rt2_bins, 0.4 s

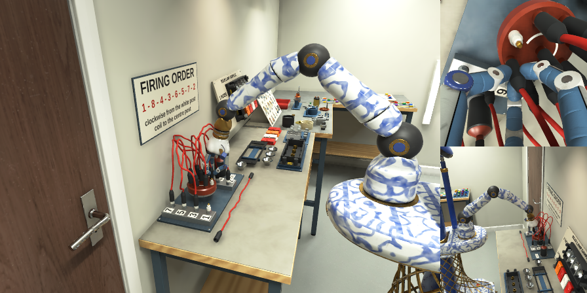R 650 -34 121, 23 3 -97, 97 3 23, 10, tips 0 -11 144, 13 9 146, -10 7 145. Base. Camera 271 894 623, 32 -87 -37, -94 -34 -3

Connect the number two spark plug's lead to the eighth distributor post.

0 129 128 133 128 128 128 212 128 125 131 131 131 133 125 130 134 128 128 128
